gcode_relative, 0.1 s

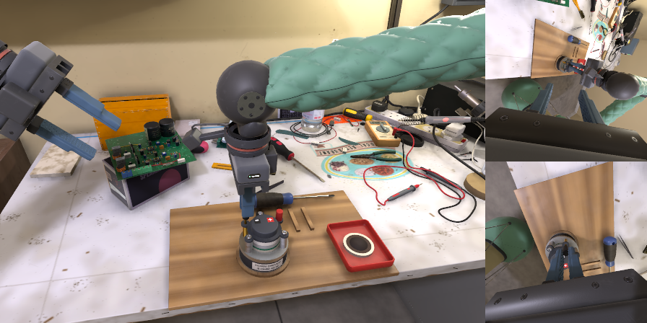R 702 -164 880, 0 0 -100, 93 -37 0, 11. L 774 31 1041, -26 -66 -71, -25 -66 71, 50. Camera 342 65 1261, 71 -43 -56, -52 -86 1

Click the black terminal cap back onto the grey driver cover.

T1 G91 G1 X0.3 Y1.0 Z-4.0 A0.0 B0.0 C0.0 S0.2
